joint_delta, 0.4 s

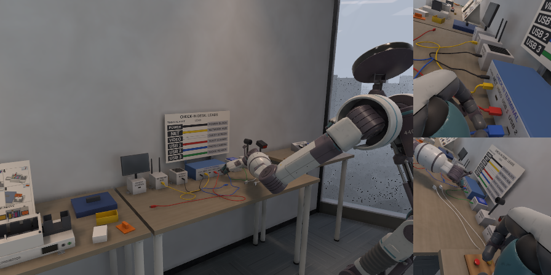R joints 61 95 -42 107 127 -49 -54, 593 -492 1087, 16 11 -98, 60 78 18, 9, tips 24 37 133, 26 80 135, 8 54 93. L joints 66 24 -49 77 -11 -89 148, 924 270 843, 75 5 -66, 10 -99 4, 0, tips 25 -45 133, 28 -65 136, 9 -56 79. Torso joints 481. Base. Camera -479 1378 1425, 81 -55 -18, -56 -83 0

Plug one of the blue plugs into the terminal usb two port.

R500500500500501500499499t500500500i500500500m500500500 L500500501494499506500500t500495497i501505497m500500500
